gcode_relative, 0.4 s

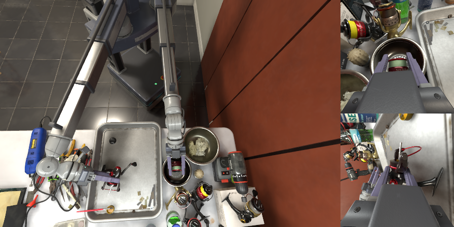R 660 -725 55, 70 43 -57, -58 -12 -80, 36. L 832 -529 39, 59 -49 -64, -69 -72 -9, 45. Camera 787 -590 768, -21 31 -93, 73 68 6

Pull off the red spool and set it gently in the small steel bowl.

T1 G91 G1 X-0.3 Y0.3 Z-0.6 A0.0 B0.0 C0.0 S0.2
T2 G91 G1 X-0.2 Y0.4 Z-0.3 A0.1 B-0.2 C0.0 S60.4
